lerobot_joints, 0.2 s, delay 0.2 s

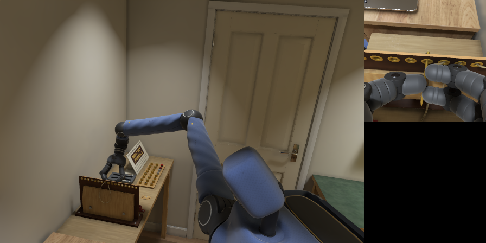R joints 21 111 -48 78 -60 65 102, 449 -885 206, 28 61 -74, 91 -42 0, 0, tips 0 -10 158, 15 9 160, -15 7 160. Torso joints 646. Base. Camera 442 475 1073, -26 -91 -33, -97 25 7
{"j1.pos": 20.9, "j2.pos": 110.6, "j3.pos": -47.9, "j4.pos": 77.7, "j5.pos": -59.9, "j6.pos": 65.3, "j7.pos": 101.5, "grip.pos": 0, "thumb_x.pos": 0.0, "thumb_y.pos": -10.2, "thumb_z.pos": 158.5, "index_x.pos": 15.2, "index_y.pos": 8.8, "index_z.pos": 159.7, "middle_x.pos": -15.2, "middle_y.pos": 7.1, "middle_z.pos": 160.1, "t1.pos": 646.0, "forward.pos": 0.0, "left.pos": 0.0, "turn_left.pos": 0.0}

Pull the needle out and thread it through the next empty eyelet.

{"j1.pos": 18.1, "j2.pos": 111.5, "j3.pos": -47.5, "j4.pos": 76.8, "j5.pos": -59.2, "j6.pos": 62.1, "j7.pos": 99.6, "grip.pos": 0, "thumb_x.pos": 0.0, "thumb_y.pos": -7.7, "thumb_z.pos": 157.4, "index_x.pos": 15.2, "index_y.pos": 6.1, "index_z.pos": 158.9, "middle_x.pos": -15.2, "middle_y.pos": 4.8, "middle_z.pos": 158.8, "t1.pos": 646.0, "forward.pos": 0.0, "left.pos": 0.0, "turn_left.pos": 0.0}
